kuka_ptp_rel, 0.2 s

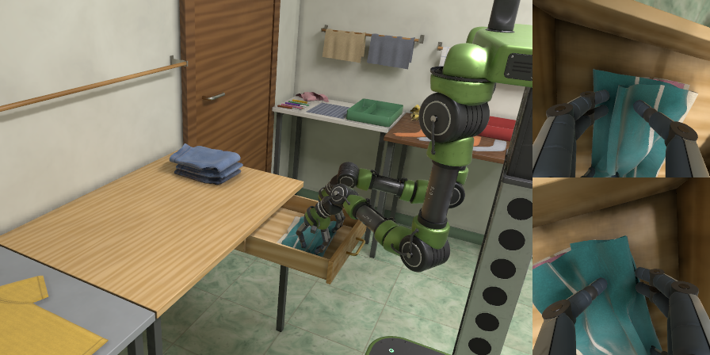R joints -16 -6 104 -16 -66 -153, 467 -138 729, -7 0 -100, -98 16 7, 39, tips 0 -28 146, 12 27 147, -12 27 147. L joints -33 -5 102 -31 -62 -134, 466 43 736, 10 0 -99, 99 12 10, 33, tips 0 26 146, 12 -24 147, -12 -25 146. Torso joints 582. Base. Camera -6 1398 1631, 40 -82 -41, -89 -46 5

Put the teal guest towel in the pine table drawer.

R: PTP_REL {A1 -0.09, A2 0.27, A3 -0.27, A4 0.04, A5 -0.45, A6 0.02}
R: GRIP(38.4)
L: GRIP(33.2)
